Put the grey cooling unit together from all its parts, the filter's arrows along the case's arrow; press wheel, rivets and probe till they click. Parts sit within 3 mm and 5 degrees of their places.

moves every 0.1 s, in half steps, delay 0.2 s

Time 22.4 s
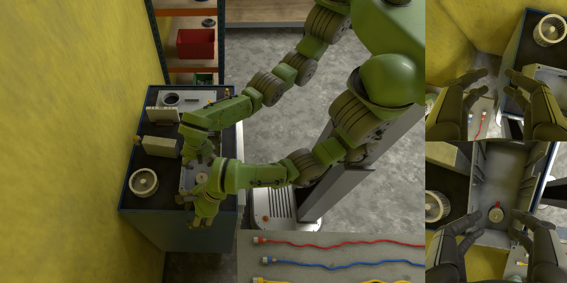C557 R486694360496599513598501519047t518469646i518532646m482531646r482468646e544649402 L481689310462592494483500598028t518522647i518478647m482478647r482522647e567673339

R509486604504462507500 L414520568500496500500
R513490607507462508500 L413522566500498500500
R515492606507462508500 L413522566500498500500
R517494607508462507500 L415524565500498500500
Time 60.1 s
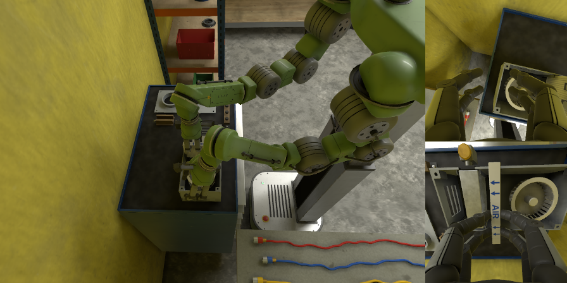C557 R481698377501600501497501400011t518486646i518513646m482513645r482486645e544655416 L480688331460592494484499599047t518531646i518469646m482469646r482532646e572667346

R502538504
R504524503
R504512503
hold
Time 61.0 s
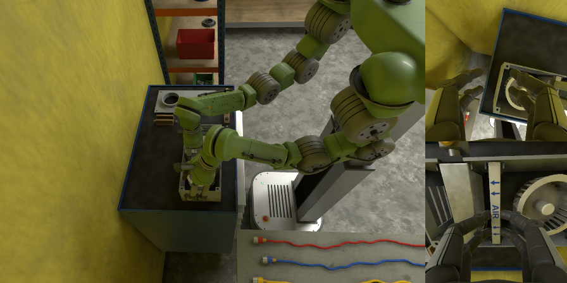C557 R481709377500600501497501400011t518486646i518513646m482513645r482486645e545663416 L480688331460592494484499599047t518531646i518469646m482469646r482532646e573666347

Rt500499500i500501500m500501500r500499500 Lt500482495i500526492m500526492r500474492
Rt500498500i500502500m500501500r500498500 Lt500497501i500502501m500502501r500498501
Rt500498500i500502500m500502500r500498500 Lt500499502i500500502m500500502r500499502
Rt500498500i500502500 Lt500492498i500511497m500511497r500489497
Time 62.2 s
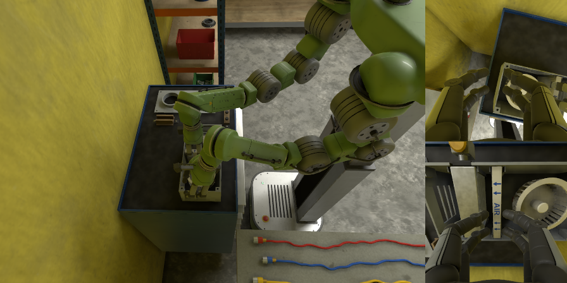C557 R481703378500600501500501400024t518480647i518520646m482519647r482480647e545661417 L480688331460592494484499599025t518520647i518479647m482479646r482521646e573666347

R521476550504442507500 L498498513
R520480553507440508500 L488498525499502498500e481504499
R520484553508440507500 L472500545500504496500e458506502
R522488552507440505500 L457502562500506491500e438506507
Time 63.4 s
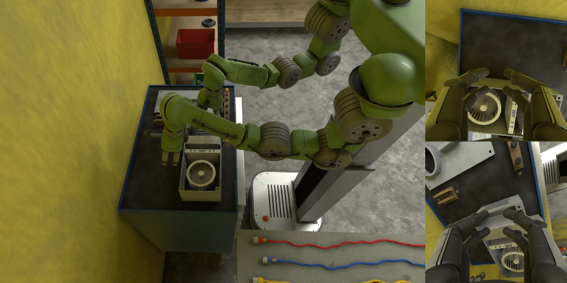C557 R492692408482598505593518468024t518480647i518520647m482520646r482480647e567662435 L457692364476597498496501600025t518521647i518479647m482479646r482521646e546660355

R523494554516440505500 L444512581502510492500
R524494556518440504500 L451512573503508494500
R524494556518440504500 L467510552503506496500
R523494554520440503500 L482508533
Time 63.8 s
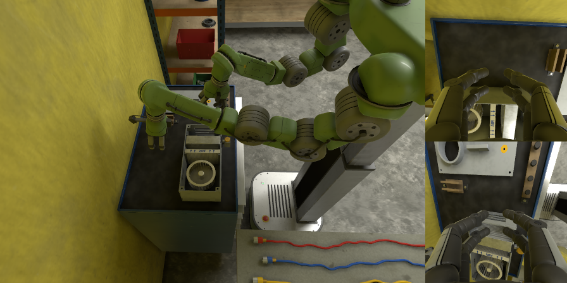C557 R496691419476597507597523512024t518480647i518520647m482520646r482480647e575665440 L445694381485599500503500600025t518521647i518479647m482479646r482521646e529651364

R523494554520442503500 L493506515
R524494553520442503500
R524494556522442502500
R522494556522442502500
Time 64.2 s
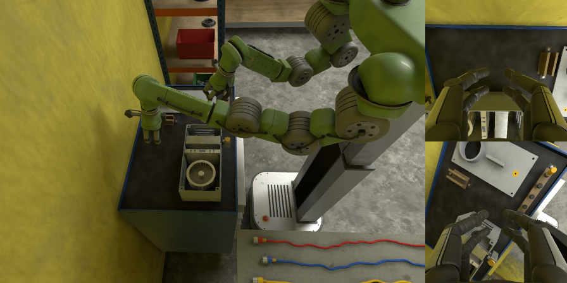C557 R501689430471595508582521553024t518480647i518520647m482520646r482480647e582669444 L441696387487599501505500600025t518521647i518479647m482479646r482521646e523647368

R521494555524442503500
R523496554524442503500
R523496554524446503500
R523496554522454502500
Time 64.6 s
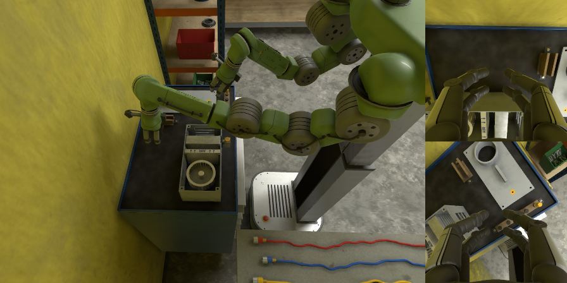C557 R505688441465593510553511584024t518480647i518520647m482520646r482480647e590671447 L441696387486599501505499600025t518521647i518479647m482479646r482521646e523647368

R519498547514470501500
R515500535507484501500
R507502521
hold
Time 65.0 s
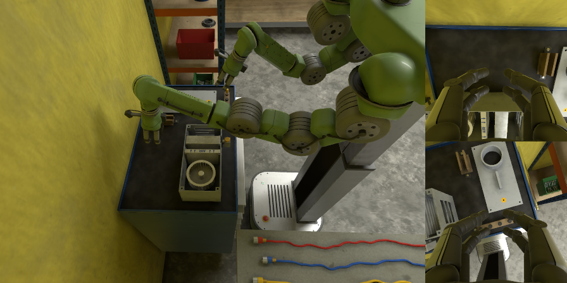C557 R508687450461591511527500596024t518480647i518520647m482520646r482480647e598671448 L441696387486599501505499600025t518521647i518479647m482479646r482521646e523647368

hold
hold
R504500503
hold
B499498500
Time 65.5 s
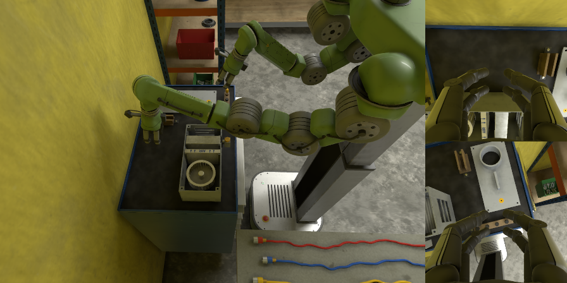C557 R509687452461591511526500597024t518480647i518520647m482520646r482480647e599672448 L441696387486599501505499600025t518521647i518479647m482479646r482521646e523647368

B497492500
B494482501
R506500506500500500500 B491472502
R508500510 B488462502
B485454502
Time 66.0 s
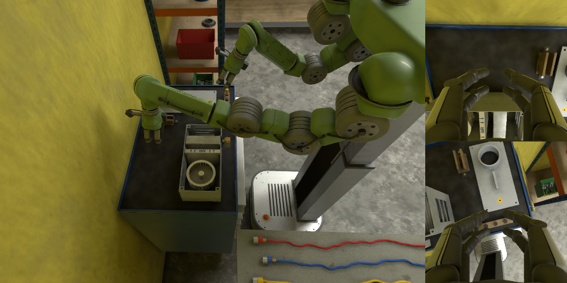C557 R510687454461591511526499597024t518480647i518520647m482520646r482480647e600672451 L442696389487599502505499600025t518521647i518479647m482479646r482521646e525647371

B483448502
B481443503
B480440503
B479437503
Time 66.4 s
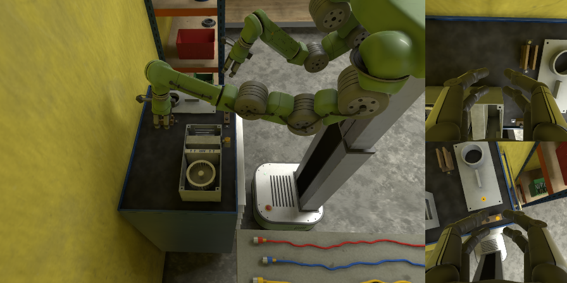C557 R517688472461591511525499597024t518480647i518520647m482520646r482480647e607671469 L449696407486599501504499600025t518521647i518479647m482479646r482521646e532647388

B479437503
B480438504
B481441504
B482445503
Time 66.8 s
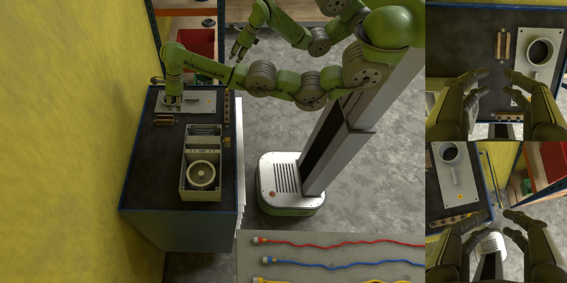C557 R525688496461591510524499597024t518480647i518520647m482520646r482480647e615671494 L459696430486599501503499600025t518521647i518479647m482479646r482521646e542647412

B483451502
B486458502
B489467502
B492475501
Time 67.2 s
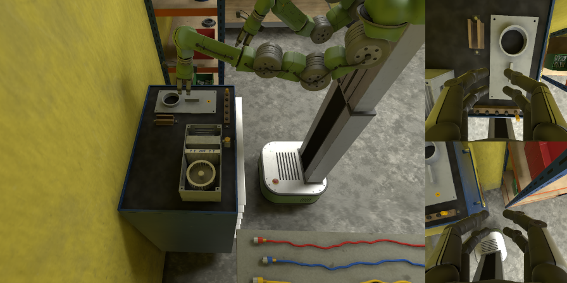C557 R534688519461591510523500597024t518480647i518520647m482520646r482480647e623671516 L468696453486599501503500600025t518521647i518479647m482479646r482521646e550647434

B495486501
hold
hold
hold
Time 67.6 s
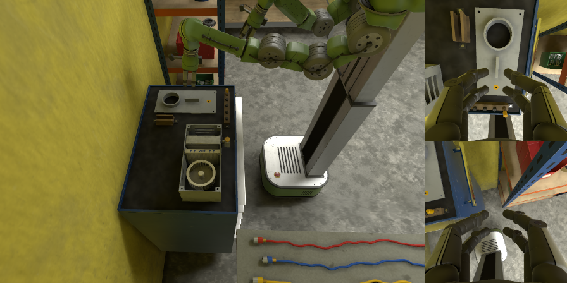C557 R537688529461591510523500597024t518480647i518520647m482520646r482480647e627671527 L472696462486599501502500600025t518521647i518479647m482479646r482521646e554647444

hold
hold
R505500504
hold
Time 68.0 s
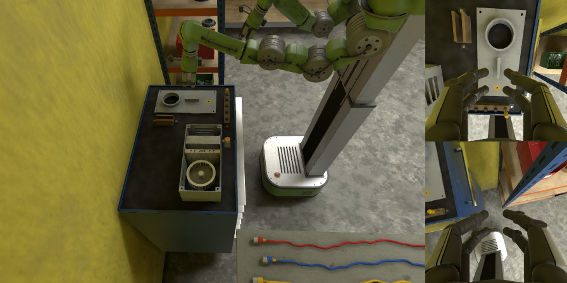C557 R537687528461591510523499597024t518480647i518520647m482520646r482480647e627671527 L471696461486599501502499600025t518521647i518479647m482479646r482521646e554647444

hold
hold
hold
L502508499
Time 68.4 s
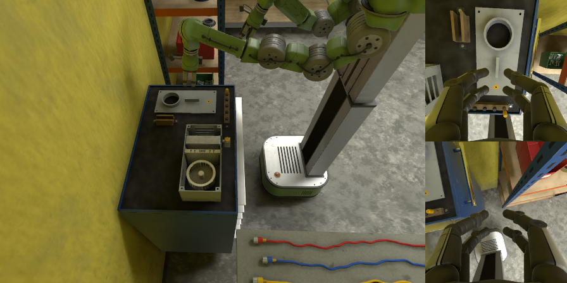C557 R537688529461591510523499597024t518480647i518520647m482520646r482480647e627671527 L471696462486599501502500600025t518521647i518479647m482479646r482521646e554647444

L502522504
L501546506500502500500
L501564506
L501576506498502501500
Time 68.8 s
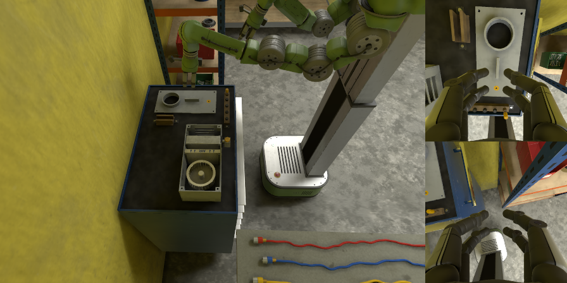C557 R537688528461591510523499597024t518480647i518520647m482520646r482480647e627671527 L471698462486599501502499600025t518521647i518479647m482479646r482521646e554648444

L500574504499502503500
L503558501
L504534498
L504512498
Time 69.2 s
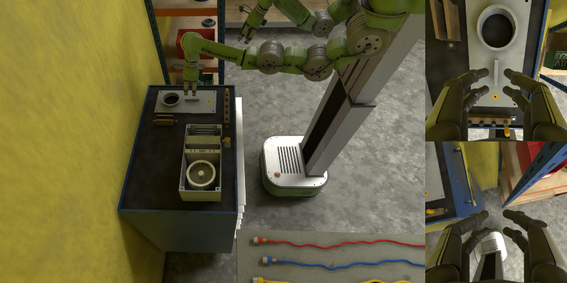C557 R537688528461591510523499597024t518480647i518520647m482520646r482480647e627671527 L471713463486599500504500600025t518521647i518479647m482479646r482521646e554655445

L504504498
hold
hold
hold
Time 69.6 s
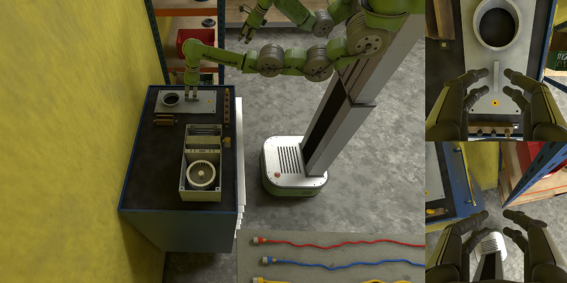C557 R537688528461591510523499597024t518480647i518520647m482520646r482480647e627671527 L471718463486599500504500600025t518521647i518479647m482479646r482521646e555657445

hold
hold
L504496498
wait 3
L504508498
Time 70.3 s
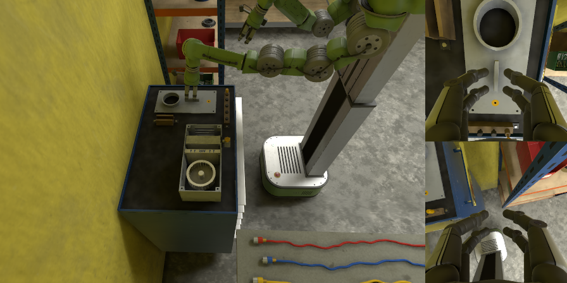C557 R537688528461591510523499597024t518480647i518520647m482520646r482480647e627671527 L471717463486599500504500600025t518521647i518479647m482479646r482521646e555657445

L504520498
L504532498
L502534499500498500500
L503530501
L503520501
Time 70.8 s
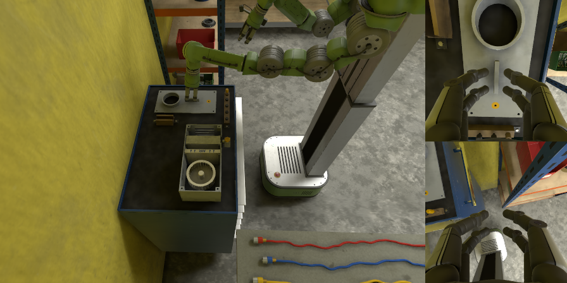C557 R537688528461591510523499597024t518480647i518520647m482520646r482480647e627671527 L471721463486599500504500600025t518521647i518479647m482479646r482521646e555659445

L502508499
hold
hold
Lt500495500i500505500m500504500r500496500
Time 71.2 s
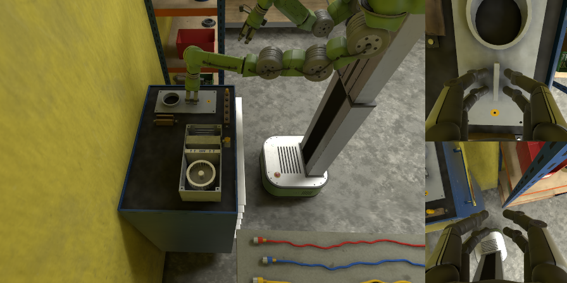C557 R537688528461591510523499597024t518480647i518520647m482520646r482480647e627671527 L471726463486599500503500600025t518521647i518479647m482479646r482521646e555660445

hold
Lt500494500i500505500m500504500r500496500
Lt500495500i500505500m500504500r500496500
Lt500495500i500505500m500504500r500496500
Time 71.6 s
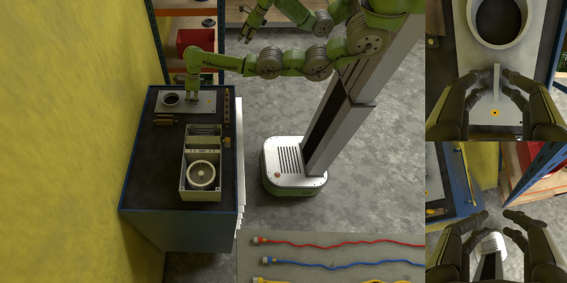C557 R537688528461591510523499597024t518480647i518520647m482520646r482480647e627671527 L471726463486599500503500600017t518516647i518483647m482482646r482518646e555660445

Lt500495500i500505500m500504500r500496500
Lt500499500i500505500m500504500r500496500
Li500500499m500504500r500496500
Li500500499m500505500r500496500
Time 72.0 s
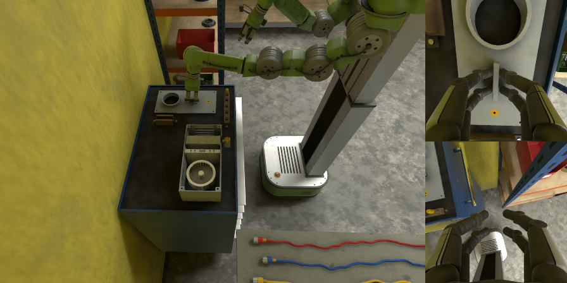C557 R537688528461591510523499597024t518480647i518520647m482520646r482480647e627671527 L471726463486599500503500600008t518511647i518488647m482486646r482514646e555660445

Lt500500499m500500501r500498500
Lt500482491i500525488m500522488r500478488
Lt500467479i500544469m500542469r500458469
Lt500459468i500552451m500551450r500449451
Lt500460469i500551452m500550452r500450453
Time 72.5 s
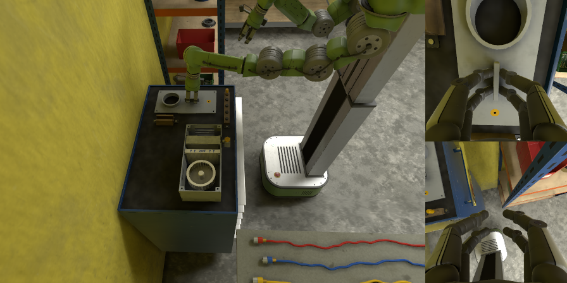C557 R537688528461591510523499597024t518480647i518520647m482520646r482480647e627671527 L471726463486599500503500600004t518510646i518490646m482490646r482510646e555660445

L502490499t500461470m500550453r500451454
L504476498
L504458495500494500500
L505440488500484500500
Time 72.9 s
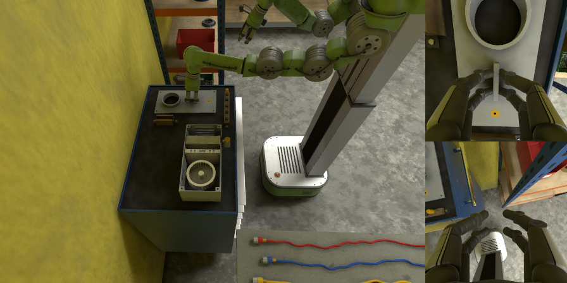C557 R537688528461591510523499597024t518480647i518520647m482520646r482480647e627671527 L471725463486599500503500600003t518509645i518491645m482490645r482509645e555660445

L507430483500474500500
L509432475500470500500
L510438465500468500500
L511446453500466500500
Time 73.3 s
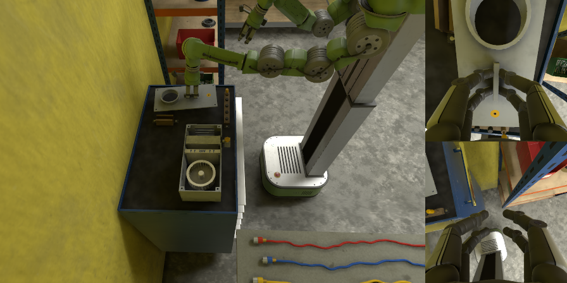C557 R537688528461591510523499597024t518480647i518520647m482520646r482480647e627671527 L471714461486599499490500600003t518509645i518491645m482490645r482509645e555657444

L512450443500464500500
L516456437500462500500
L517462431500460500500
L518466424498460501500
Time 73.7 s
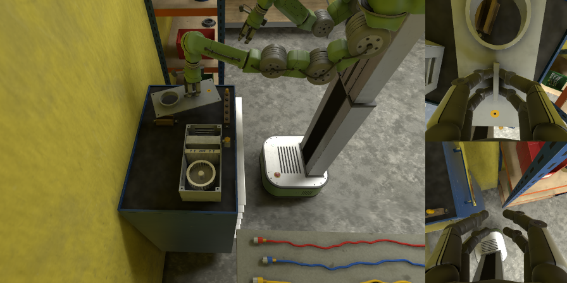C557 R537688528461591510523499597024t518480647i518520647m482520646r482480647e627671527 L473703451487599496467499594003t518509645i518491645m482490645r482509645e557655441

L519472421497460499500
L519478421499460498500
L518480420499458498500
L518484420500458500500
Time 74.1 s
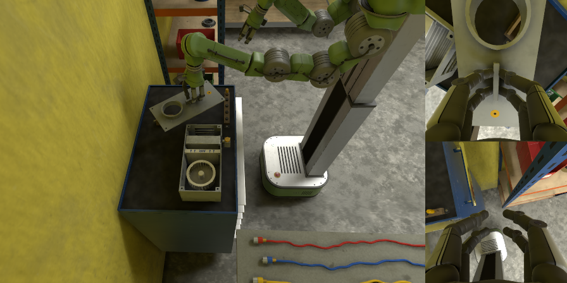C557 R537688528461591510523499597024t518480647i518520647m482520646r482480647e627671527 L477698436489599492442500581003t518509645i518491645m482490645r482509645e558654435

L518488420498460501500
L518488417498460501500
L519488419500460500500
L518490420500460500500
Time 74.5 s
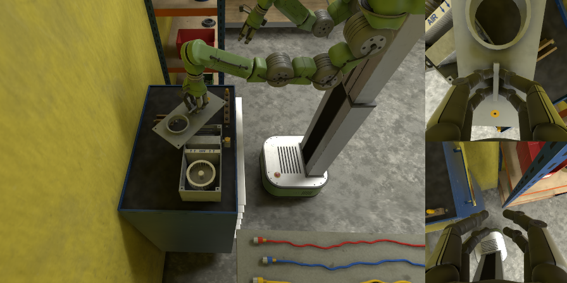C557 R537688528461591510523499597024t518480647i518520647m482520646r482480647e627671527 L479695419491599490421500561003t518509645i518491645m482490645r482509645e559654428

L518492420497460499500
L517494418497460499500
L517496418498460501500
L517498418498460501500
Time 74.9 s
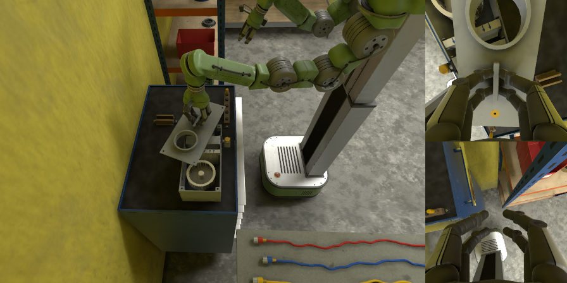C557 R537688528461591510523499597024t518480647i518520647m482520646r482480647e627671527 L483694402495599487407500536003t518509645i518491645m482490645r482509645e560653421

L517502422498464501500
L515508428500470500500t500462471i500551451
L513516445500480500500
L509518470498490501500
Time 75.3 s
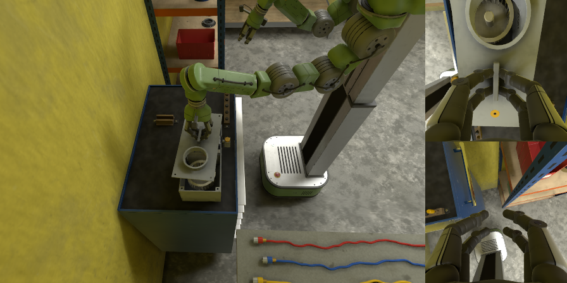C557 R537688528461591510523499597024t518480647i518520647m482520646r482480647e627671527 L485695385499599487400500509003t518509645i518491645m482490645r482509645e559653413

L506516490
hold
L504498503
hold
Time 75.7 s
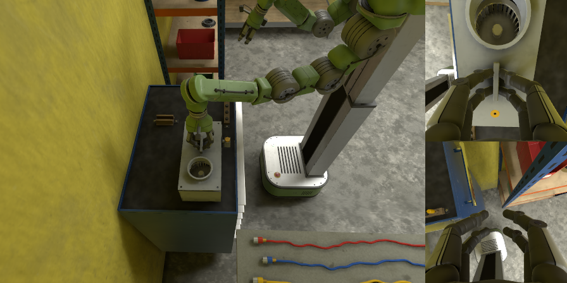C557 R537688528461591510523499597024t518480647i518520647m482520646r482480647e627671527 L486699378499599487400500502003t518509645i518491645m482490645r482509645e559654409

hold
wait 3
L503496505
hold
hold
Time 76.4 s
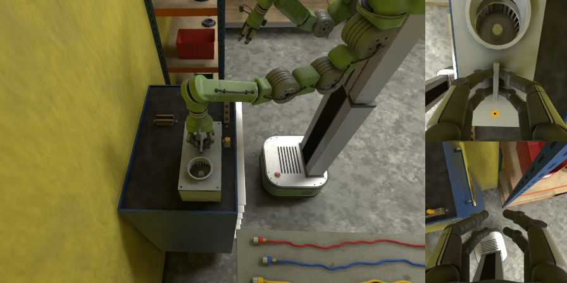C557 R537688528461591510523499597024t518480647i518520647m482520646r482480647e627671527 L487699379499599486400500503003t518509645i518491645m482490645r482509645e559655409

hold
L503502501499500498500
L503508501
L504512503497502499500
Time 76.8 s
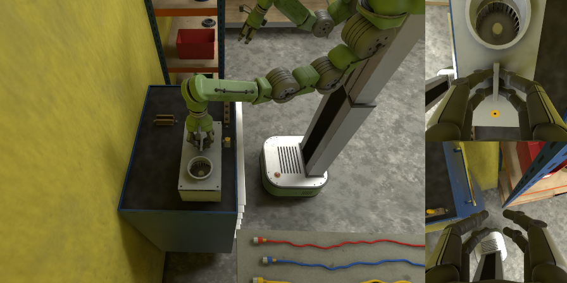C557 R537688528461591510523499597024t518480647i518520647m482520646r482480647e627671527 L487699379499599486400500503003t518509645i518491645m482490645r482509645e559655409

L504512503
L504512503497500499500
L504508503t500462472
hold
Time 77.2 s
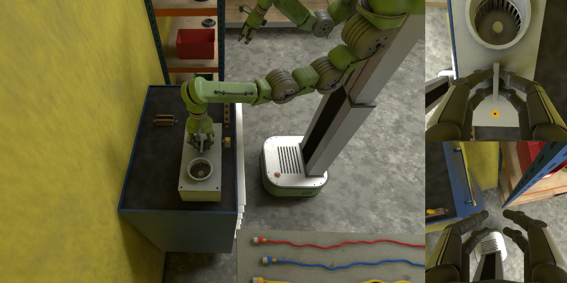C557 R537688528461591510523499597024t518480647i518520647m482520646r482480647e627671527 L487702379500599485400501504003t518509645i518491645m482490645r482509645e559656410

L503498501
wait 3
L503500501500500500500t500470481i500543466m500542467r500459468
Lt500489495i500518492m500517492r500483492
Lt500501500i500500501m500500501r500500501
Lt500501500i500499500m500499500r500501500
Lt500501500i500499500m500499500r500501500
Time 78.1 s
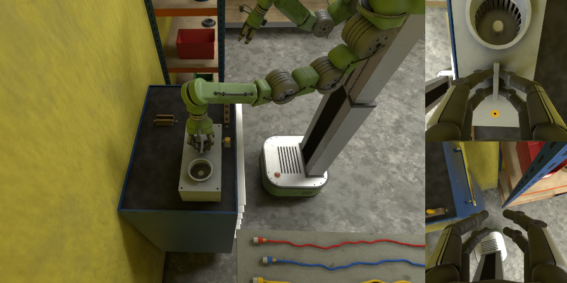C557 R537688528461591510523499597024t518480647i518520647m482520646r482480647e627671527 L487703379500599485400501503003t518510645i518490645m482490645r482509645e559657410

Lt500501499i500499499m500499499r500501499
Lt500504500i500496500m500496500r500504500
Lt500505500i500494500m500494500r500506500
Lt500504501m500493501r500507501
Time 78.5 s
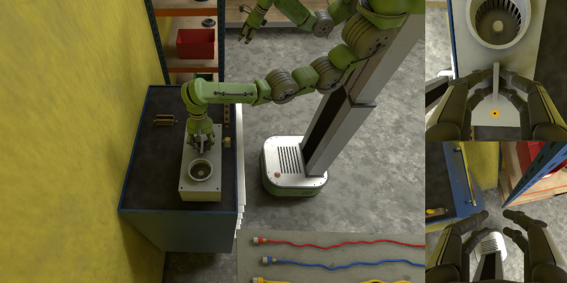C557 R537688528461591510523499597024t518480647i518520647m482520646r482480647e627671527 L487703379500599485400501503009t518513646i518488646m482488646r482512645e559657410

Lm500493502r500507502
L503498501r500507502
L501488502t500501500m500495501r500506502
L502476504m500496501r500505502
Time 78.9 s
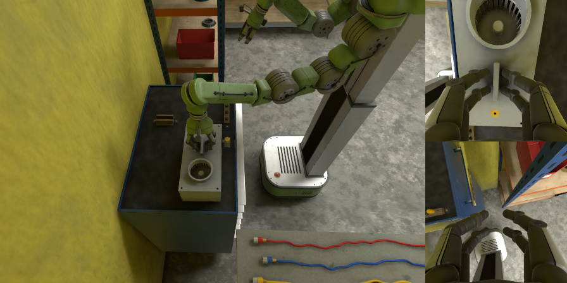C557 R537688528461591510523499597024t518480647i518520647m482520646r482480647e627671527 L487703379500599485400501503019t518517646i518482646m482483646r482517645e559657410

L508466514498502501500m500500501r500501500
L518464529496504502500m500502500r500497500
L532474558492508502500m500503499
L543484583490512503500m500502499
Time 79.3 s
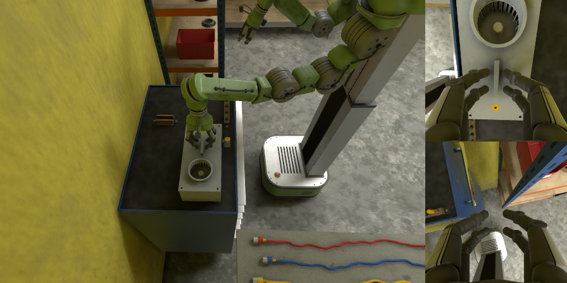C557 R537688528461591510523499597024t518480647i518520647m482520646r482480647e627671527 L487698381500599485400501504020t518518646i518482646m482479647r482521647e559655410

L552496599486516503500
L553502605486516503500
L553508605485516501500
L550514600485516501500
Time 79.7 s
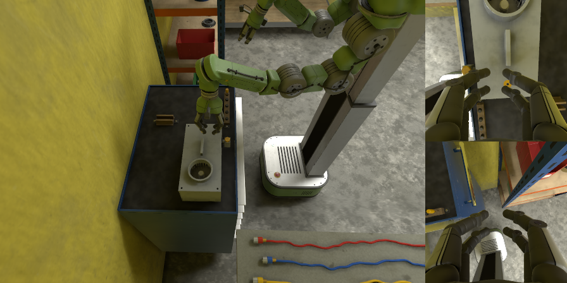C557 R537688528461591510523499597024t518480647i518520647m482520646r482480647e627671527 L496695397495597477401498513020t518518646i518482646m482481646r482519647e569660420

L547522590487516500500
L542530582487514500500
L537538568488512500500
L531546556488510500500
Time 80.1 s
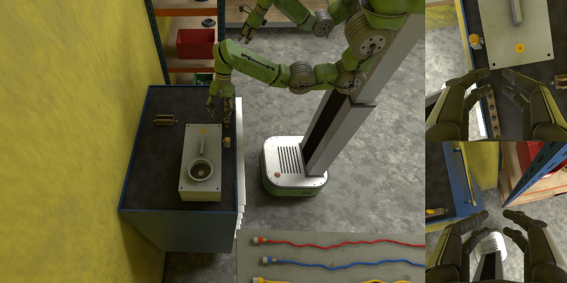C557 R537688528461591510523499597024t518480647i518520647m482520646r482480647e627671527 L506699416490594468403498524020t518518646i518482646m482481646r482518647e582667430

L522554540491510500500
L515560528493508499500
L509552513496506500500
L505538504
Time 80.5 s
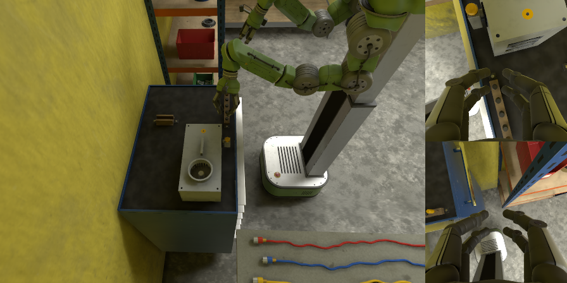C557 R537688528461591510523499597024t518480647i518520647m482520646r482480647e627671527 L511709427487591461405500532020t518518646i518482646m482481646r482518647e590674435

L503520501
hold
hold
hold
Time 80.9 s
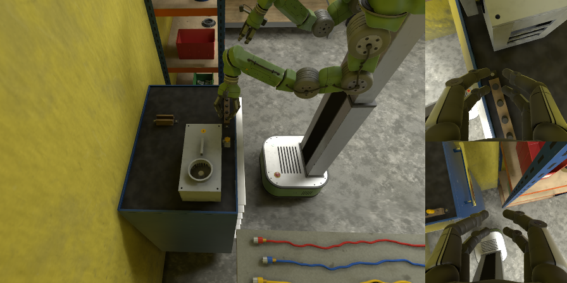C557 R537688528461591510523499597024t518480647i518520647m482520646r482480647e627671527 L512716428486591460406500533020t518518646i518482646m482481646r482518647e593679435

hold
hold
L501500497
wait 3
L504506500t500502500i500498500m500498500r500502499
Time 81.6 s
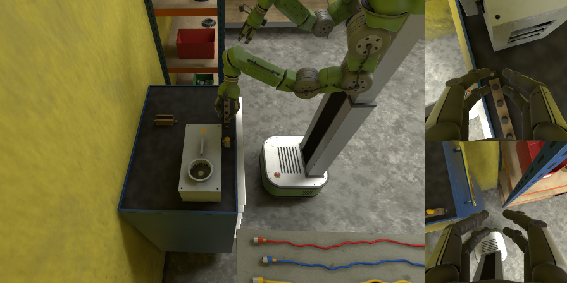C557 R537688528461591510523499597024t518480647i518520647m482520646r482480647e627671527 L511716428486591460406500533020t518518646i518482646m482481646r482518647e593679435

L504516500
L502528499
L500532500r500501500
L502528499
L503518501
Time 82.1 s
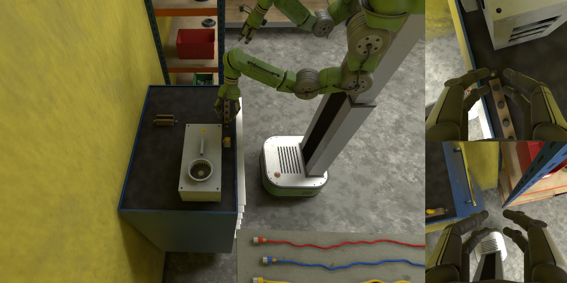C557 R537688528461591510523499597024t518480647i518520647m482520646r482480647e627671527 L512719428486591460406500533024t518520646i518480646m482480646r482520646e593680435

L502508499500500500500
hold
hold
L503498501
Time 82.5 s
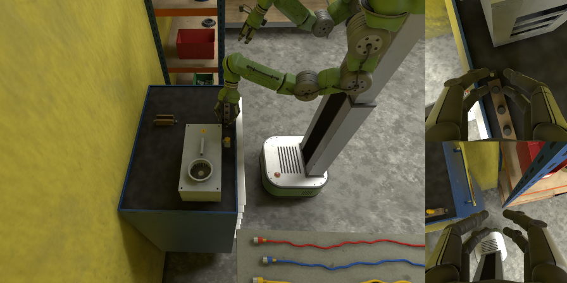C557 R537688528461591510523499597024t518480647i518520647m482520646r482480647e627671527 L512723428486591460406501533024t518520646i518480646m482479646r482520646e594682435

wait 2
Lt500495500i500504500m500505500r500496500
hold
Li500504500r500496500
Lt500499500i500501500m500501500r500499500
Lt500497499i500505499m500505499r500495499
